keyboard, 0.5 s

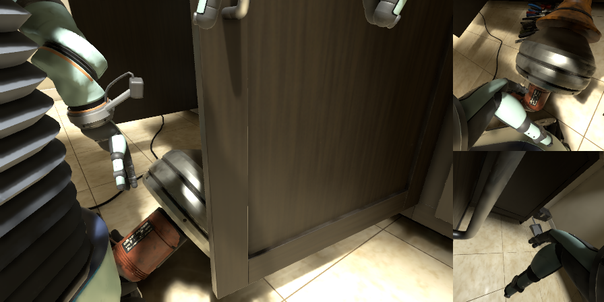R 36 -5 182, 0 100 0, 98 0 -20, 81, tips 13 -10 103, 18 89 104, 3 90 105. L -177 245 406, 25 85 -45, 19 -50 -84, 81, tips 13 11 103, 18 -88 105, 4 -90 105. Camera 494, -1 42 91, 100 3 0

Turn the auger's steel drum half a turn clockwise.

L> d1 f39 s1 k8 q13
